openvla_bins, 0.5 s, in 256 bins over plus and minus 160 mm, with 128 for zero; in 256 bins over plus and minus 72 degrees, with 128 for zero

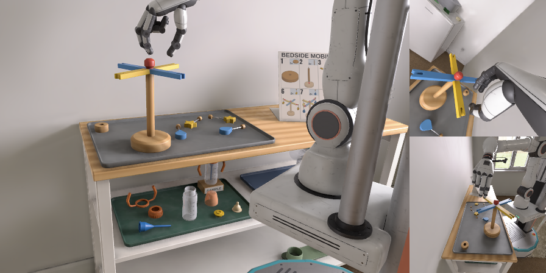R -139 -273 1052, -21 87 45, -94 -5 -34, 45, tips 22 34 176, 33 99 178, 9 101 177, -14 57 93, -30 55 84. Camera 431, 4 -93 -36

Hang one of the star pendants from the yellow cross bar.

151 131 194 136 117 132 36 128 137 126 128 124 127 128 124 127 128 128 127 128 128 126
